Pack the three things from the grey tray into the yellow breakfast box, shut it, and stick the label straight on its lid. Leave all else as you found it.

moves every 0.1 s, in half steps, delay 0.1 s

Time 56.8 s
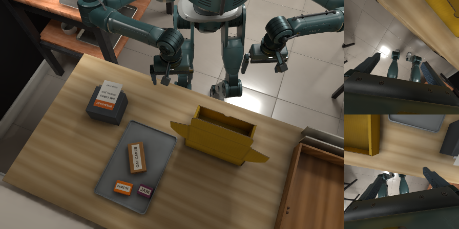C566 R499717380501600499400501497110e437673422 L577720393500600500400500498110e648678418

hold
B505502505
B517506516
B529511527
B534512531
B527510525
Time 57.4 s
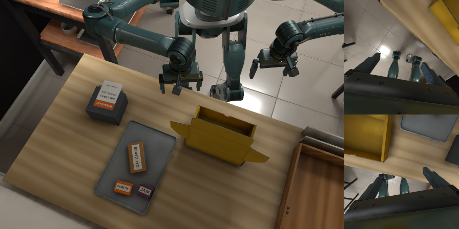C566 R509717369501600499400501491110e442673410 L586720386500600500400500492110e653678416

B513505512
hold
hold
hold
hold
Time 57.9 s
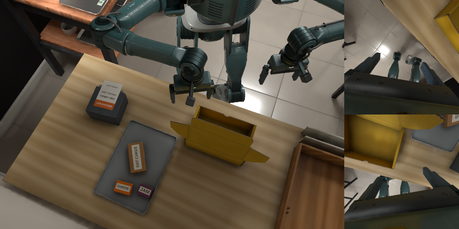C566 R515717363501600499401500488110e449673399 L591720383500600500401500489110e660678414

hold
hold
R477506500496500499467
R452512497490500499500
R427520491486498497500
R411524484483498497500
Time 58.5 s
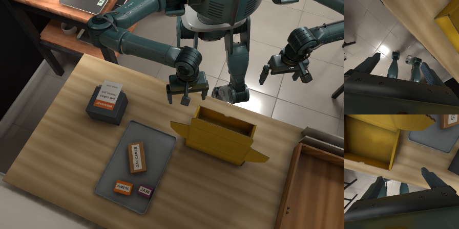C566 R510718363501600496401501488098e445674402 L592720383500600500401500489110e660678414

R404528474482500498500
R407530465482498498500
R411532453480498497500
R417534441480500497500
R426534430480500497500
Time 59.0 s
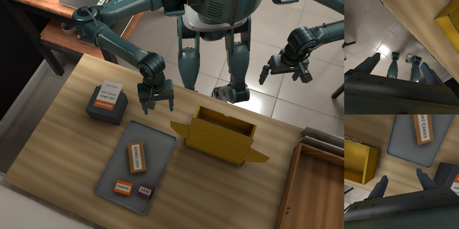C566 R484726355504598478401501486077e429682419 L592720383500600500401500489110e660678414

R434534422479498498500e493508513
R445532419480498500500
R455528420482500498500
R471522436487500498500
R482514456493500499500
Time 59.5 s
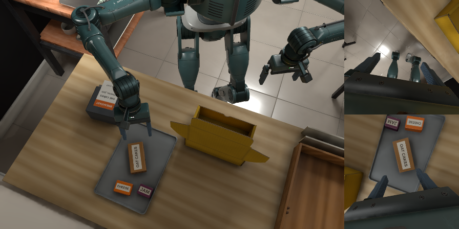C566 R467735334506592461401500485077e428686421 L592720383500600500401500489110e660678414

R492506477
hold
hold
hold
R504516490500500500497
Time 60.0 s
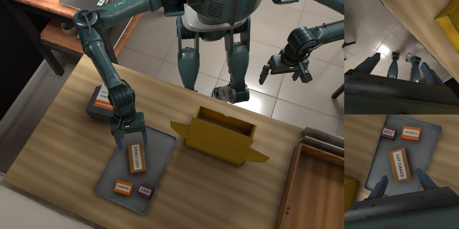C566 R464737328506591458401500485077e429687419 L592720383500600500401500489110e660678414

R506532480
R506542475500498500497
R507542476
R506538480
R504530482
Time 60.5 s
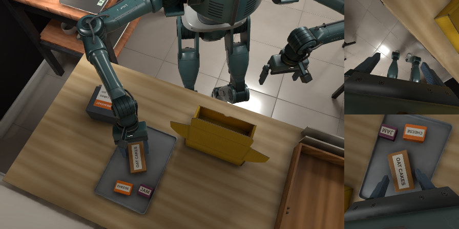C566 R466747323507591459401500484071e432689415 L592720383500600500401500489110e660678414

R503516489
hold
hold
R499498501500498500497
hold
R500500500500500500497
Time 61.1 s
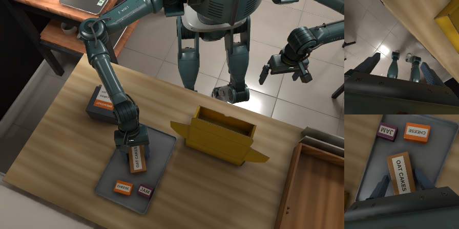C566 R466750321507591459401500484068e433690412 L592720383500600500401500489110e660678414

hold
R500500500500500500497
R500500500
R500500500500500500497
hold
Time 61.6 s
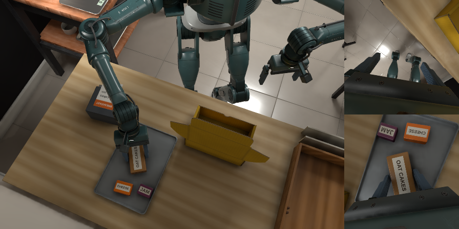C566 R466749321507591458401500484062e433690412 L592720383500600500401500489110e660678414

R500500500500500500497
hold
R500500500500500500497
hold
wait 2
R501476504
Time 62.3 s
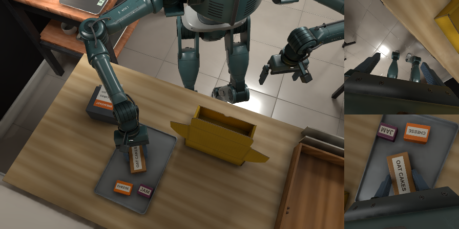C566 R466749321507591458401500484055e433690412 L592720383500600500401500489110e660678414

R503452514500502500500
R505436537500506500500
R508434562500510500500
R512438581500512500500
R516446591500512500500
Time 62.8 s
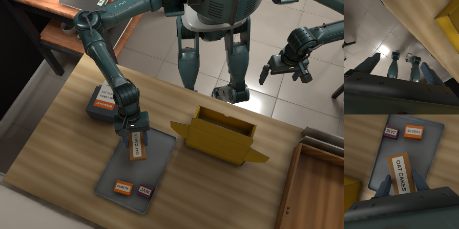C566 R467735331505591458401500489055e429687418 L592720383500600500401500489110e660678414

R525452594503512500500
R535456589503514500500
R553462580501514499500e497488511
R570470568501514499500e507484487
R586480556501512501500e521478459
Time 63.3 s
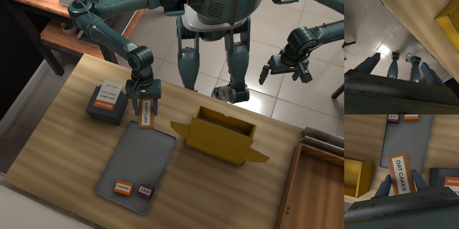C566 R476724353500591458400500500055e424685429 L592720383500600500401500489110e660678414

R597488542501512501500
R603494530500514500500
R603498525500514500500
R603500522501512499500
R605500518501512499500e585472419
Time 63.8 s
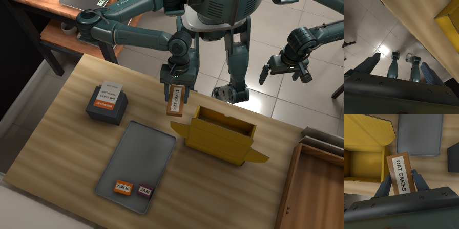C566 R505721364494591459401499514055e435679411 L592720383500600500401500489110e660678414

R605500506500514500500e598470423
R603500494499514501500
R596500472499512499500
R589500451499512499500
R577500430499512499500
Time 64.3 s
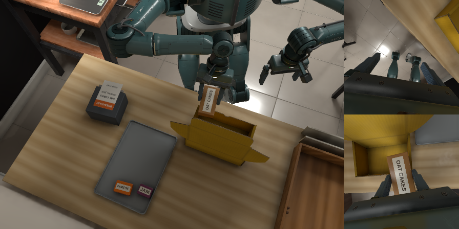C566 R533721361489591460404500527055e462673391 L592720383500600500401500489110e660678414

R566500418499512499500
R556502414497512500500
R547508420497510500500
R533520442499506499500
R516528468499502499500
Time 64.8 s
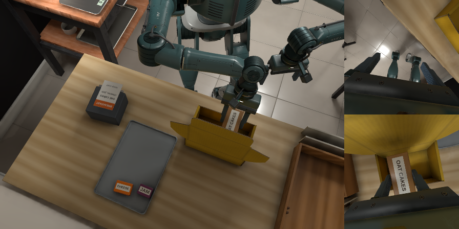C566 R549723341484591461407500538055e485674383 L592720383500600500401500489110e660678414

R504520484
hold
hold
hold
R500514489
R502534479
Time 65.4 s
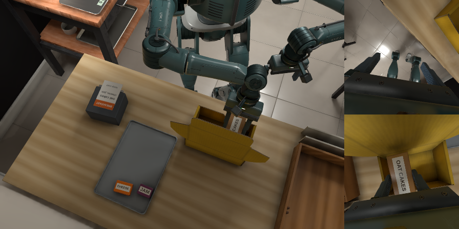C566 R551726338484591461408500538055e488676383 L592720383500600500401500489110e660678414

R502556482
R500568492
R500572497
R500568500
R500554500
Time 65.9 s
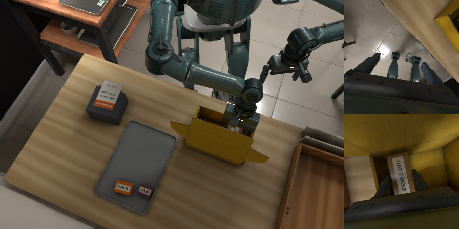C566 R551742334484591461408500538055e490684382 L592720383500600500401500489110e660678414

R500538500
R501520501
hold
hold
R500500500500500500500
hold
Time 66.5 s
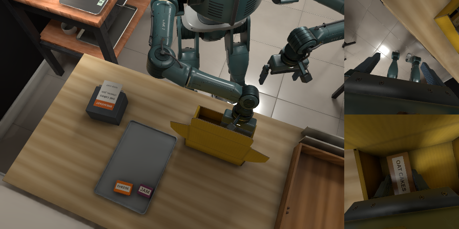C566 R551750334484590460408500538055e490688381 L592720383500600500401500489110e660678414

hold
hold
R501500499500500500510
hold
R500500500
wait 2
R500484500
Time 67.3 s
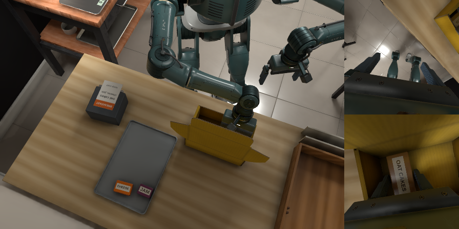C566 R551750334484590460408500538065e490688381 L592720383500600500401500489110e660678414

R500460503501500501516
R494434506
R486414508
R460418517
R435432528500498500500
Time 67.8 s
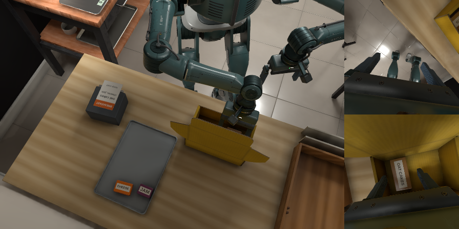C566 R548734335484590461408500538081e488681382 L592720383500600500401500489110e660678414

R419450538
R412462542501498499500
R406468542
R406470542501498501500
R405470540501496501500
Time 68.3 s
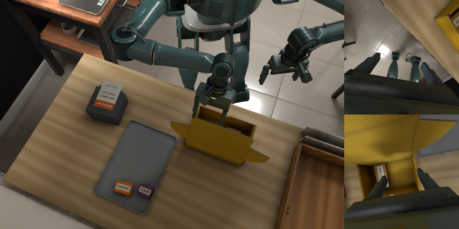C566 R525722346485590460407501536081e464674389 L592720383500600500401500489110e660678414

R404472536
R402478526501498501500
R398482513501498501500
R397490495500498500500
R398500477500496500500
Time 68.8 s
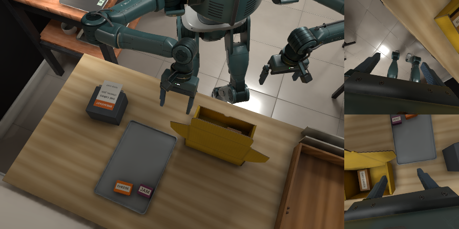C566 R498715353486590460406500533081e441675406 L592720383500600500401500489110e660678414

R407514454
R420522439501498501500
R433530426500498500500e496510504
R444536418500498500500e506504492
R453536412500496500500
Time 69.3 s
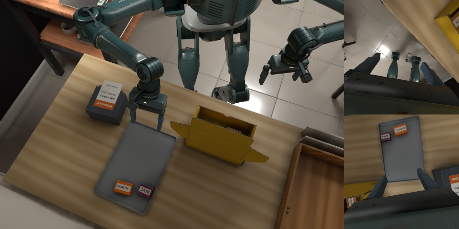C566 R475720338487591460405500531081e432680415 L592720383500600500401500489110e660678414

R458538409
R461540409499498501500
R461540409497498500500
R462538411497496500500
R465536416
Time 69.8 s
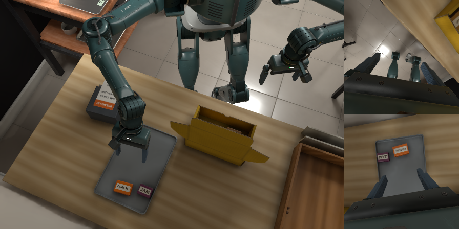C566 R464730316488591460404500528081e439683406 L592720383500600500401500489110e660678414

R474528433
R483520455
R495510475
hold
hold
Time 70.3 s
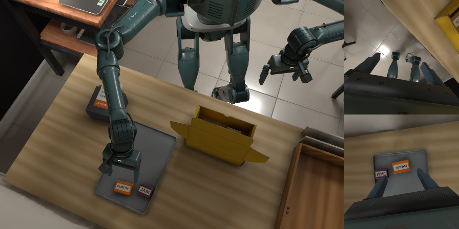C566 R457737301489591459404500527081e449687397 L592720383500600500401500489110e660678414

R500498500
R499500499500500500497
R499512493500500500496
R499528487500500500497
R497540483
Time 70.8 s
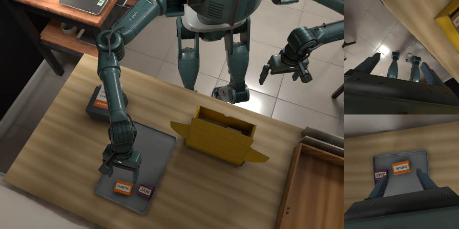C566 R456739300489590459404500527075e450687396 L592720383500600500401500489110e660678414

R496544482
R497538480
R499532484500502500500
R499520493
hold
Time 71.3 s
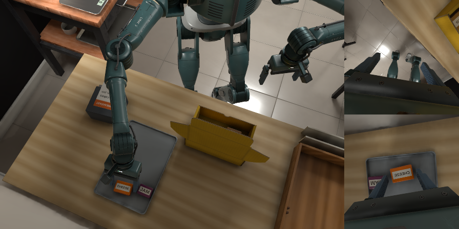C566 R456749295488591460404500528075e456692392 L592720383500600500401500489110e660678414

R499500499
R499498499500500500497
hold
R500500500
R500500500500500500497
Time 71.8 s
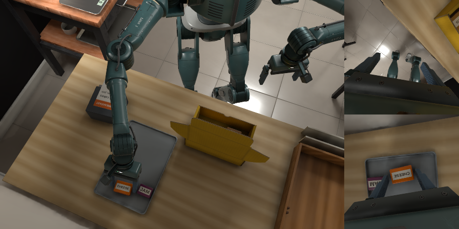C566 R455749295488591459404500528072e457693392 L592720383500600500401500489110e660678414

hold
R500500500500500500497
hold
R500500500500500500497
hold
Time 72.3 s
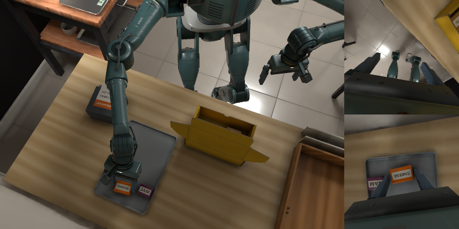C566 R455749295488591459404500528063e457693392 L592720383500600500401500489110e660678414

R500500500500500500497
hold
R500500500500500500497
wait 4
R503478506
R504454516
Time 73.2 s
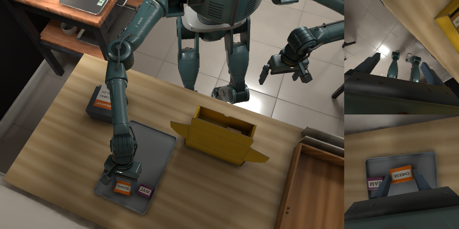C566 R455749295488591459404500528060e457693392 L592720383500600500401500489110e660678414

R508440540
R515440567500502500500
R519448585
R522458593500502500500
R523464595501504499500
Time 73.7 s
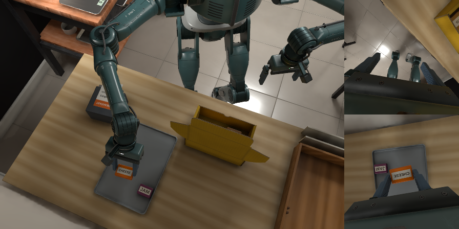C566 R459735308488590459404500528060e443685402 L592720383500600500401500489110e660678414

R526466595
R533466596503504500500e464488546
R540468592e471484542
R553474588501502499500
R560480584501504499500
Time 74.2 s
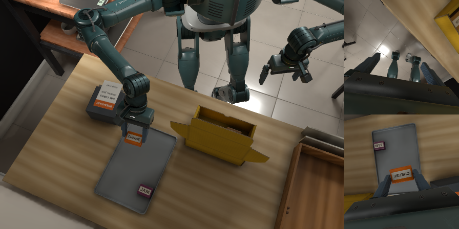C566 R468725334486590459405500531060e431682417 L592720383500600500401500489110e660678414

R570484577
R579490571501502501500
R586494564501502501500
R589496559501504499500
R592500550
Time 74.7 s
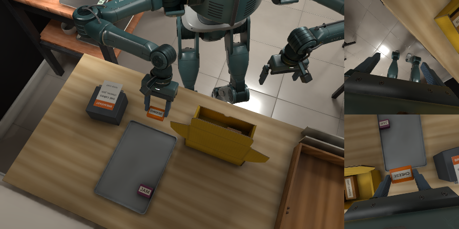C566 R488721355485590460406500534060e432680415 L592720383500600500401500489110e660678414

R596502537500502500500
R598500511500502500500e573478431
R596500481501502499500e585474433
R584500448501504499500e582486441
R567502426e577498452
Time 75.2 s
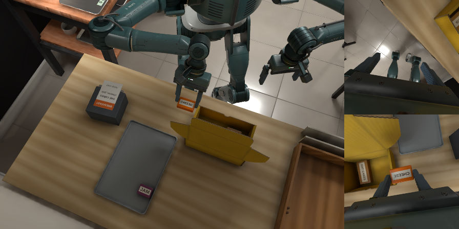C566 R514721360485590460407500536060e449674398 L592720383500600500401500489110e660678414

R557504418500502500500
R549508421
R533520442
R516530468
R504520487
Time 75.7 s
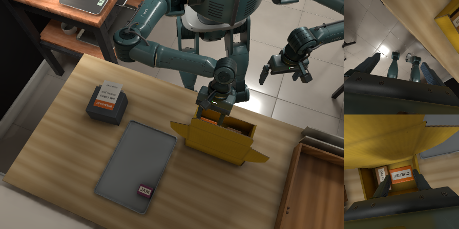C566 R529724341483591462408500539060e467675388 L592720383500600500401500489110e660678414

hold
hold
R494518491
R493536484
R494554489
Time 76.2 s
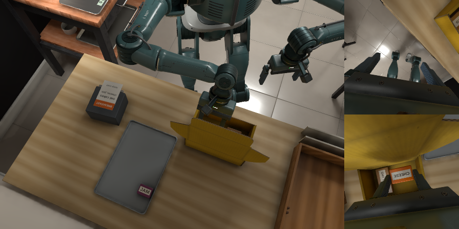C566 R529728338484591461408500538060e468677387 L592720383500600500401500489110e660678414

R497566494
R499570499
R500566500
R500554500
R500538500
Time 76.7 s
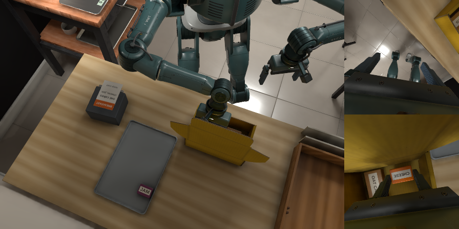C566 R528745337484591461408500538060e469685386 L592720383500600500401500489110e660678414

R500518500
hold
R501506501500498500500
hold
R500500500500500500500
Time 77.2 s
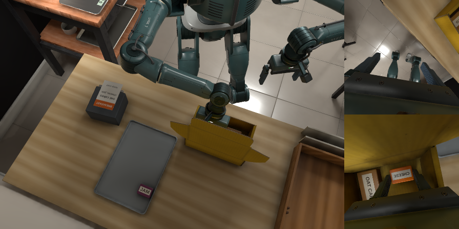C566 R528750337484590460408500538060e469688386 L592720383500600500401500489110e660678414

hold
hold
hold
R500500500500500500510
hold
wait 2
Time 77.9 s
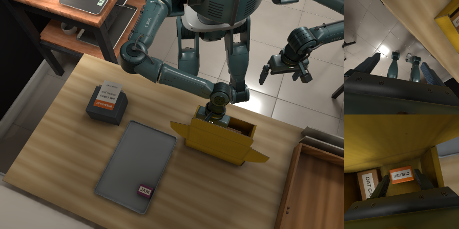C566 R528750337484590460408500538070e469688386 L592720383500600500401500489110e660678414

hold
R500482500
R500460500
R494434506
R486416511
R463424528
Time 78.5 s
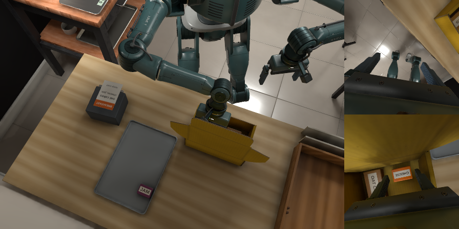C566 R528742337484590460407500538070e468684387 L592720383500600500401500489110e660678414

R436448546
R419468555
R412482556
R405490543503502500500
R399494523
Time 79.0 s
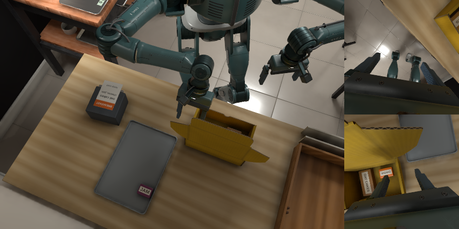C566 R511728349484590460407500538070e449678397 L592720383500600500401500489110e660678414

R398496496
R403498472
R407498451
R414500439
R423502427e493498510
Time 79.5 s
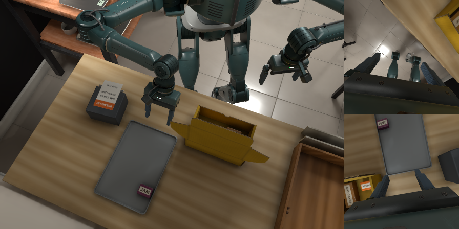C566 R484727347484591461408500539070e433682413 L592720383500600500401500489110e660678414

R434504419
R457506408
R482512399
R508514397
R526514398497502500500
